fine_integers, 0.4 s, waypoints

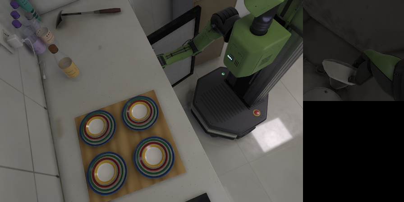R 603 -277 199, 75 -4 -66, 66 -3 75, 8, tips 15 28 125, 24 52 126, 6 51 124, -10 43 56. Base. Camera 664 371 1254, -11 -41 -90, -87 48 -11
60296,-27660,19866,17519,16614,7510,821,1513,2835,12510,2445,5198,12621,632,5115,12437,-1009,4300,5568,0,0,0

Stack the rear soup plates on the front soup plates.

59587,-27969,14992,16934,16811,8016,0,2014,5281,11715,2252,4451,12348,507,4239,11929,-1006,4280,5590,1,0,0
